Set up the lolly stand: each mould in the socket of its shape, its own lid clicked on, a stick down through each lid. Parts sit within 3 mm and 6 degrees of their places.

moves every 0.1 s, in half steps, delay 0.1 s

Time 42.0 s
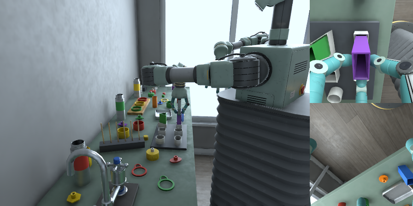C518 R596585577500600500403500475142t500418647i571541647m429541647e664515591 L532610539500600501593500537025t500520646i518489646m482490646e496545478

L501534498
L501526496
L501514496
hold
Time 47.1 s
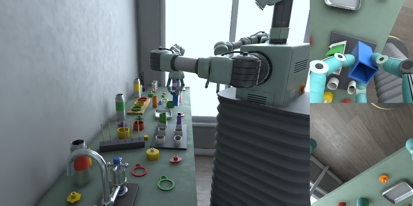C518 R596586577500600500403500475142t500418647i571541647m429541647e664515591 L527586555499600501578500563031t500525647i517490646m478486647e505530490

L435494385499482498500m510508495e431512395
L435502385498482499500
L436518389498484499500
L440538396498484501500
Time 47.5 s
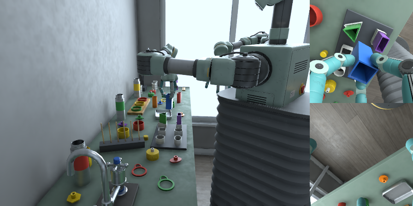C518 R596586577500600500403500475142t500418647i571541647m429541647e664515591 L516586536500600501571500570031t500524647i517490646m478486647e492531472

L449564413500484500500
L463586434500484500500
L476590457500486500500
L487578477498490501500
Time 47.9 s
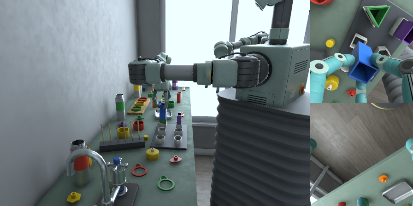C518 R596585577500600500403500475142t500418647i571541647m429541647e664515591 L508597522500600501564499577031t500524647i517490646m478486647e486537456

L495554489500492500500
L501528496
Li493503497m509509496
L501498498501500502500
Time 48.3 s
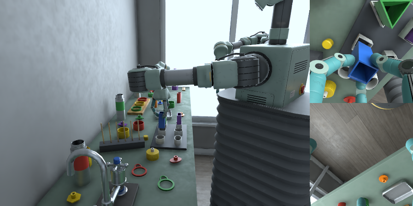C518 R596586577500600500403500475142t500418647i571541647m429541647e664515591 L506606521500600500561500579031t500524647i517490646m478486647e485544453

hold
hold
L500506500501500496500
L500514500502500493500
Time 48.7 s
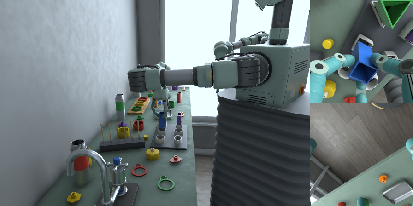C518 R596585577500600500403500475142t500418647i571541647m429541647e664515591 L506606521499600500561500579031t500524647i517490646m477487647e485544453

L499524498502500493500i495504498
L499528498503502495500
L499534498
L499538498
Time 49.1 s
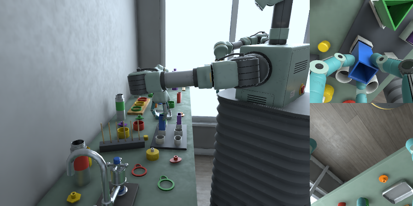C518 R596585577500600500403500475142t500418647i571541647m429541647e664515591 L506611521503600502561497579031t500524647i517490646m477487647e486547452

L501534498
L502526499
hold
L501506498
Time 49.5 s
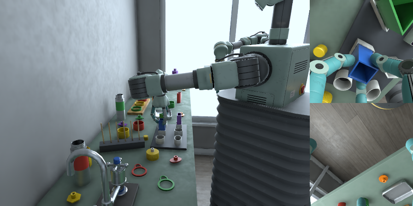C518 R596585577500600500403500475142t500418647i571541647m429541647e664515591 L506616521503600502561496579031t500524647i517490646m477487647e486551452

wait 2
L501500498t500496498i498501499m505505498
L501502498t500499500i499500500m500500501
Lt500501500i501499500m499499500
L501498498t500503500i503499500m498499500
L501476498t500504500i504498500m497499499
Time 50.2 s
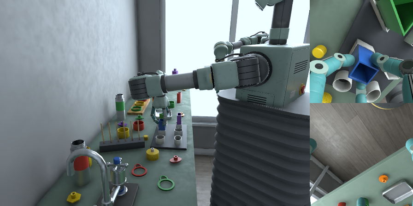C518 R596585577500600500403500475142t500418647i571541647m429541647e664515591 L506617521503600502561496579034t500526647i518490646m476485647e486551452

L499448496t500508499i510495500m493497499
L493414491t500506500i509495501m494497500e493458496
L485396483t500502500i505497500m499499500
L463394465501498502500t500502500i505497500m498499500
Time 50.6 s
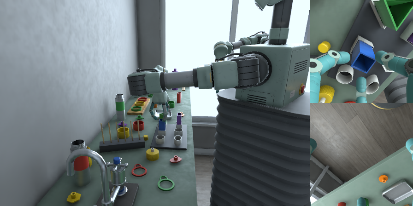C518 R596585577500600500403500475142t500418647i571541647m429541647e664515591 L506608520503600502561496579049t500533647i526485647m471483647e485547451

L439410446t500502500
L419436427499498502500
L406460418
L403480413
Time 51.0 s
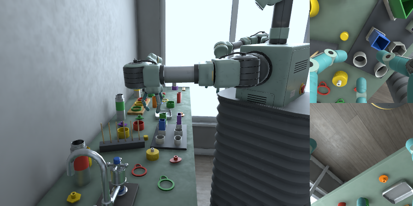C518 R596585577500600500403500475142t500418647i571541647m429541647e664515591 L495594512502600502561497579053t500535647i530483646m470482647e483538443

L400490412
L400494412499500502500
L400494412
L400494412
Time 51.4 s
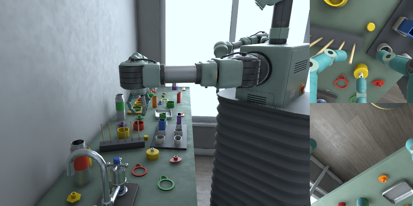C518 R596585577500600500403500475142t500418647i571541647m429541647e664515591 L478593497502600502561498579054t500535647i530483646m469482647e482534427

L400494412
L400496412499500502500
L400496412
L401496413
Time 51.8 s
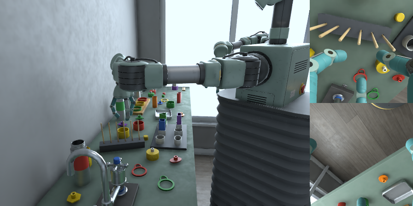C518 R596585577500600500403500475142t500418647i571541647m429541647e664515591 L460592482501600501561499579054t500535647i530483646m469482647e483533416

L401494413
L401496413499498504500
L401496413
L401506413
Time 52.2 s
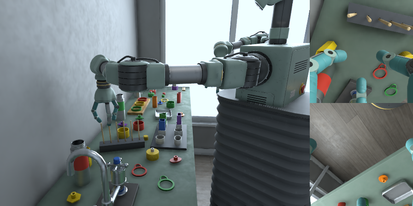C518 R596585577500600500403500475142t500418647i571541647m429541647e664515591 L443592468500600501560499580054t500535647i530483646m469482647e484532410

L406518416
L417544428499500502500
L434564442
L458570460
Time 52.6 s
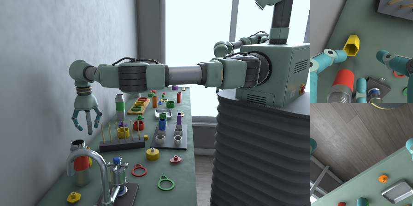C518 R596585577500600500403500475142t500418647i571541647m429541647e664515591 L427597454499600501560500580054t500535647i530483646m469482647e484533410

L479560477
L495536491
hold
L504502499
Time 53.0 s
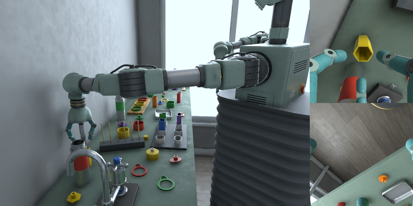C518 R595585577500600500403500475142t500418647i571541647m429541647e664515591 L422607450499600500560500580054t500535647i530483646m469482647e483538413

L504498499501500502500
hold
hold
hold
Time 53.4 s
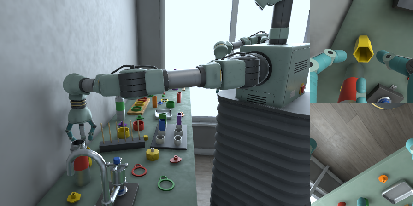C518 R596585577500600500403500475142t500418647i571541647m429541647e664515591 L422607450498600501560501580054t500535647i530483646m469482647e483538413

hold
L504496501
L507494502
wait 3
L504514501t500498500i498501500m502502500
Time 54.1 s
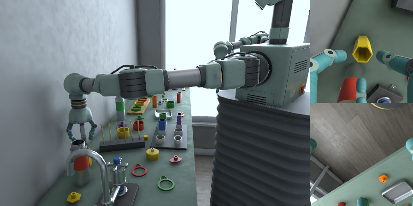C518 R596585577500600500403500475142t500418647i571541647m429541647e664515591 L423607451498600501560501580054t500535647i530483646m469482647e483538413

L505534503499502498500t500496499i496502499m504502499
L505552505t500498500i498501500m502501500
L505556503t500497499i496502499m504502499
L504548501499500498500t500497500i498501500m502501500
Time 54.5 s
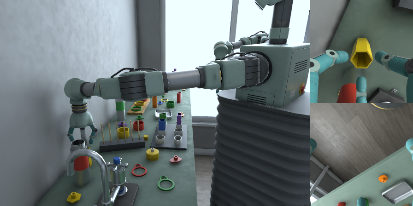C518 R596585577500600500403500475142t500418647i571541647m429541647e664515591 L423613451499600500561500579048t500532646i528484646m472484646e483541414

L504536501t500496500i497502500m503502500
L504520499t500496501i497501501m503502501
L504508499t500496501i497501501m503502501
Lt500495500i497502500m504502500
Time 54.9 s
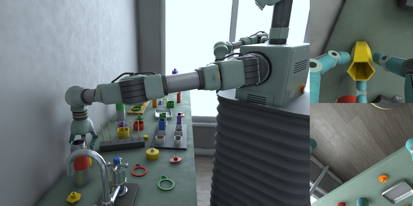C518 R596585577500600500403500475142t500418647i571541647m429541647e664515591 L423619451500600500561500580041t500528647i525486646m475486646e483544417

Lt500494500i496503500m505503500
Lt500494500i496503500m505503500
Lt500499500i499500500
Lt500497498i496502498m504502498
Lt500493497i492505496m508505496
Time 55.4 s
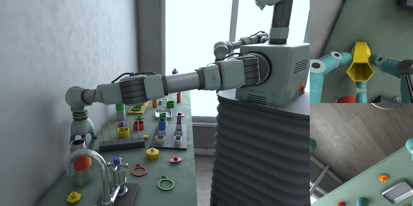C518 R596585577500600500403500475142t500418647i571541647m429541647e664515591 L423620451500600500561500580033t500523648i522487647m479488647e483545417

L504484499t500491496i489506495m509506495
L504460501i490506496
L516428504m509505496
L534404511
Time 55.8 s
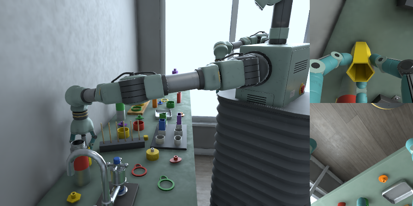C518 R595585577500600500403500475142t500418647i571541647m429541647e664515591 L423618451500600500561500580031t500522646i521488646m479488646e483544416

L564400520
L593414528
L616442536
L628470541
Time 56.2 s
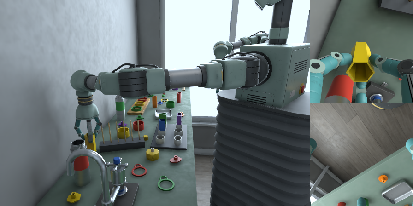C518 R596585577500600500403500475142t500418647i571541647m429541647e664515591 L431603454500600500561500579031t500522646i521488646m479488646e485536407

L635488545500500500500
L637498545
L638500547
L636502547
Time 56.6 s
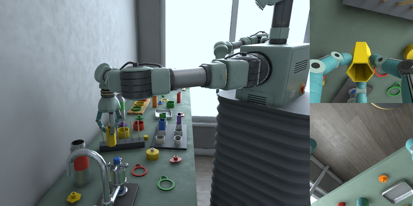C518 R596585577500600500403500475142t500418647i571541647m429541647e664515591 L453599461499600500561501580031t500522646i521488646m479488646e487535399

L633502552
L631502559
L627502566
L622502574
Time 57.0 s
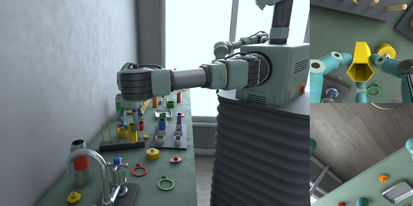C518 R596585577500600500403500475142t500418647i571541647m429541647e664515591 L475600470499600500561501579031t500522646i521488646m479488646e486536400

L616502582
L612502589
L607502593
L604502598
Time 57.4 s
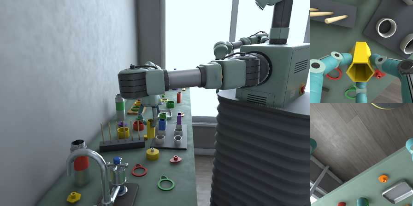C518 R596585577500600500403500475142t500418647i571541647m429541647e664515591 L495601483499600500561501580031t500522646i521488646m479488646e483539414

L600504599
L600504599
L600506597
L597508595
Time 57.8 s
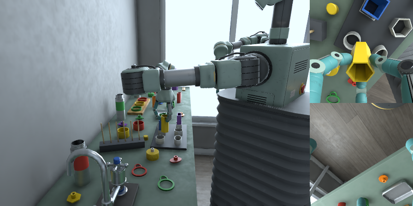C518 R596585577500600500403500475142t500418647i571541647m429541647e664515591 L512602500499600500561501580031t500522646i521488646m479488646e482542437

L584512585
L566516565
L542516540
L522510519
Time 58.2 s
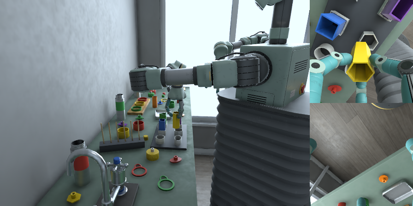C518 R596586577500600500403500475142t500418647i571541647m429541647e664515591 L527604515499600500561501580031t500522646i521488646m479488646e487545458

L509504504
hold
hold
hold
